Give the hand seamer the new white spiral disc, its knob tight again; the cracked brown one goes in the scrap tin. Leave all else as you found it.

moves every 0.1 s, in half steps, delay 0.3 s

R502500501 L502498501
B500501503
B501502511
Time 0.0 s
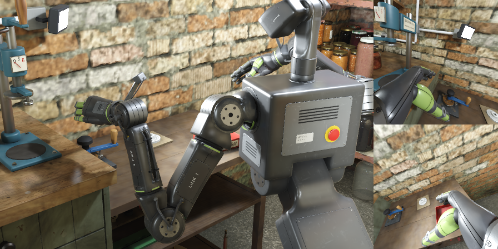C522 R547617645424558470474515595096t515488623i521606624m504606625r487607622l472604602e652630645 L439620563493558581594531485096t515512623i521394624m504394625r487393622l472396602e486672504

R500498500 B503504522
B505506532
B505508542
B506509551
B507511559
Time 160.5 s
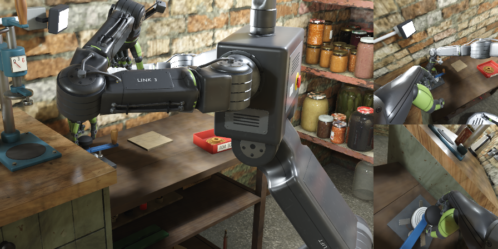C522 R413664616501600500441500420038t515510624i515583626m507544574r490540566l479539560e499606633 L462591566526594522564500423025t515481624i515425625m506456574r490460566l479461560e448573467

R503498500t503523495i504474494m500500498r500500498l500500498
R503498500500506500500t504539487i506460485m500500497r500500497e503496506
R504498501501530501500t505544484i507456482m500500497l501500497
R506498500500556500500t505545483i504455481m500500497r500500497
R507498498500570500500t508545483m500500497r500500497l501501497
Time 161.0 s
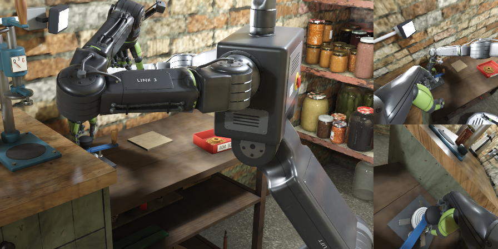C522 R413664616501600500441500419029t515516624i515577626m507544573r490540565l479539559e498606632 L462591566526594522564500423025t515481624i515425625m506456574r490460566l479461560e448574467

R504498499499574501500m500500497
R501496499499574501500t509543484i505453481m500500497r499500497l500500498
R503498497500574500500t509542484i505453480m500500497l500500498
R501498496500574500500m500500497r500501497l500500498
R500496497499576501500
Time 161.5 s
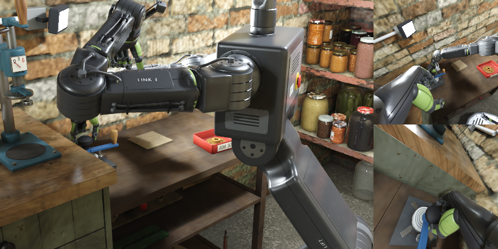C522 R413664616500600500407500463027t512519624i517578626m507544568r491540561l479540555e508609643 L462591566526594522564500423025t515481624i515425625m506456574r490460566l479461560e448573467

R500496497499576501500i507453481m500501498r500501498l500501498e485508475
R500496497499572501500
R501496499500548500500
Rt510542484m500501499r499501499l500501499
hold
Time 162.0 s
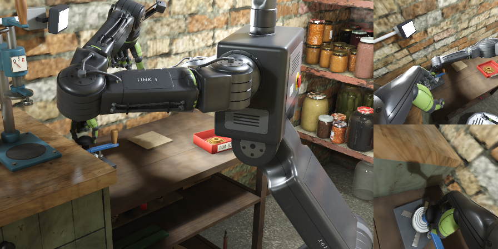C522 R413664616500600500405500530028t513519624i516578625m507544564r490541557l479540552e508611642 L462591566526594522564500423025t515481624i515425625m506456574r490460566l479461560e448573467

hold
hold
Rt513542484r500501500
hold
R500494497
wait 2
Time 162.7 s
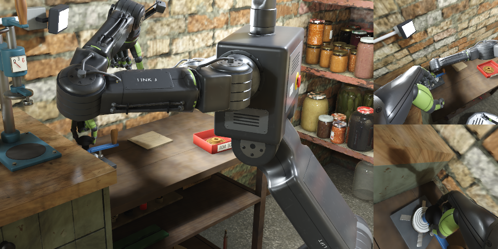C522 R413664616500600500410500543028t511519624i516578625m507545563r490542556l478542551e506612639 L462591566526594522564500423025t515481624i515425625m506456574r490460566l479461560e448573467

R500496497501524501500t513543483
R500494497501544501500
R500494497500534500500
hold
hold
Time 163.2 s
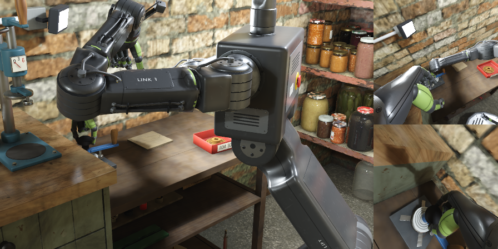C522 R413664616501600500413500548028t512519624i516578625m507545563r490543556l478542551e505612637 L462591566526594522564500423025t515481624i515425625m506456574r490460566l479461560e448573467

Rt516543483
R501494499500504503500
R501496499500512503500
R499496499500518500500t517543483
R499494499500516500500
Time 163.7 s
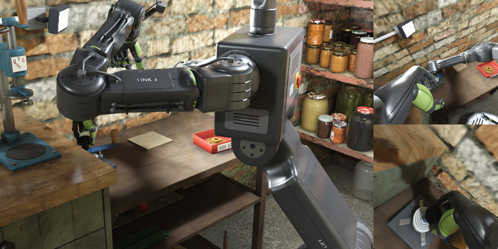C522 R413664616501600500420501560028t510519624i517578625m507545563r490543556l478542551e503613634 L462591566526594522564500423025t515481624i515425625m506456574r490460566l479461560e448573467

Rt520543482i505454481
hold
hold
R503498500500500500500t521544482i506456483
hold
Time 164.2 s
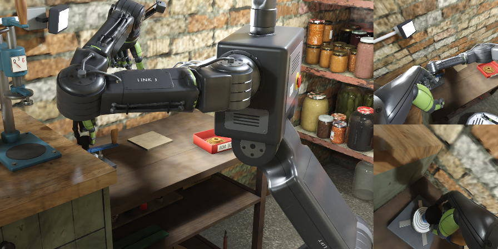C522 R413664616500600500424500565028t509519624i517577625m507545563r490543556l478542551e502613633 L462591566526594522564500423025t515481624i515425625m506456574r490460566l479461560e448573467

hold
hold
R501498499500500500500
hold
hold
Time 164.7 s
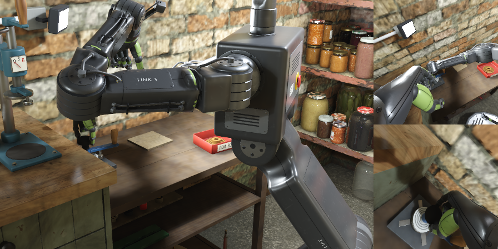C522 R413664616500600500423500564028t510518624i516577625m507545563r490543556l478542551e503613634 L462591566526594522564500423025t515481624i515425625m506456574r490460566l479461560e448573467

R501498499
hold
R501496499500506500500t511524495i502476495
R500496497500508500500t499500500i500499500
R499494496t500498500i500502500
R501494496500502500500t501496500i499504500
R503496497501496501500t504488499i500510500m500499503r500499502l500499501
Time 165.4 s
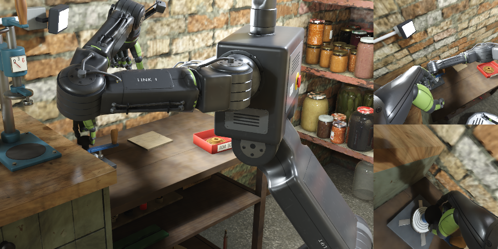C522 R413664616500600500422500562028t511518624i516577625m507545563r490543556l478542551e503613634 L462591566526594522564500423025t515481624i515425625m506456574r490460566l479461560e448573467

R503498500500494500500t504485500i500516500m500499506r500499504l501498505
R503488503500496500500t503490500i500510500l500499504
R504466504t502498501i500501500m500500506r500499506l501498504
R516448504497500503500t501502500i500496500m500499505l501499504
R534440505493500504500m500499505r500499505l501499504
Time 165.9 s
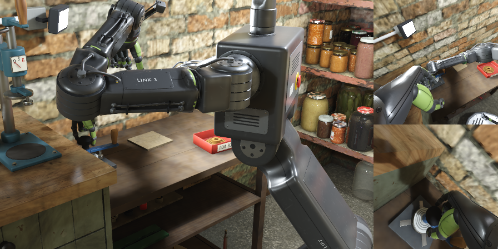C522 R413663615500600500421500561046t513506624i515589626m507544566r490542558l478540552e503613634 L462591566526594522564500423025t515481624i515425625m506456574r490460566l479461560e448573467

R558454512489500509500r500500502
R580482515483498512500r500500502
R595504519480498515500e593522573
R598514519479498513500
R598518516479498513500l500500501
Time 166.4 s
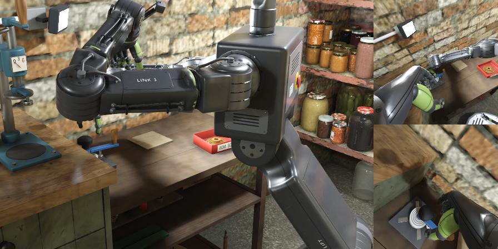C522 R419652616496600495421500561047t515504624i515590626m507543574r490541565l479539559e509612642 L462591565526594522564500423025t515481624i515425625m506456574r490460566l479461560e448573467

R598518516479498513500
R595518516480500515500
R589516517480500515500
R577514513483498512500
R557508507487498507500
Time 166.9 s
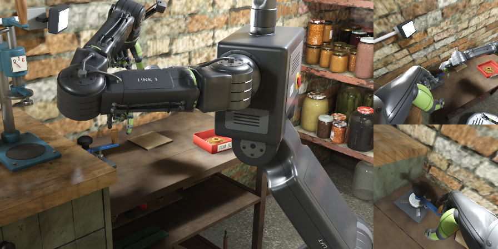C522 R445655621483596477420500560047t515504624i515590626m507543574r490541566l479539560e538617660 L462591566526594522564500423025t515481624i515425625m506456574r490460566l479461560e448574467

R533506504493500504500
R513502501
hold
hold
hold
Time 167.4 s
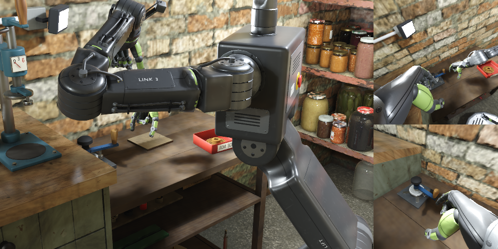C522 R462658624474590465420500559047t515504624i515590626m507543574r490541566l479539560e561614666 L462591566526594522564500423025t515481624i515425625m506456574r490460566l479461560e448574467

hold
hold
hold
R501500499
hold
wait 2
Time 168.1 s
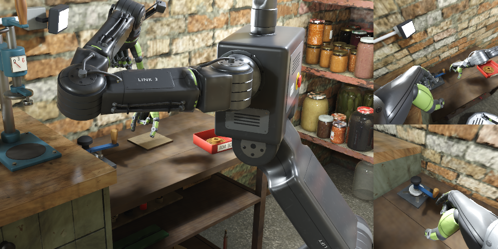C522 R462658624474590465420500559047t515504624i515590626m507543574r490541566l479539560e561614666 L462591566526594522564500423025t515481624i515425625m506456574r490460566l479461560e448574467

hold
hold
hold
hold
hold
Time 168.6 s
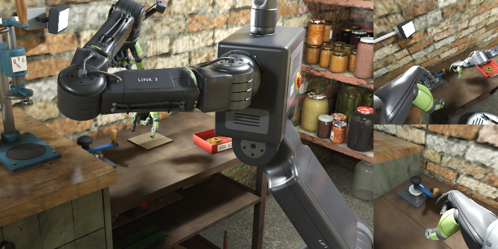C522 R462659624474590465420500559047t515504624i515590626m507543574r490541566l479539560e561614666 L462591566526594522564500423025t515481624i515425625m506456574r490460566l479461560e448574467

hold
hold
hold
hold
hold
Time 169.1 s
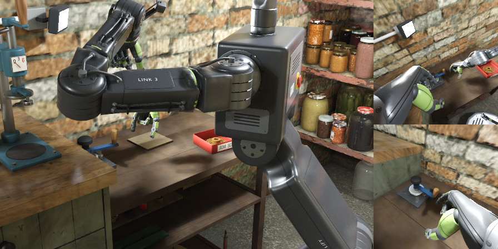C522 R462659624474590465420500559047t515504624i515590626m507543574r490541566l479539560e561614666 L462591566526594522564500423025t515481624i515425625m506456574r490460566l479461560e448574467

done
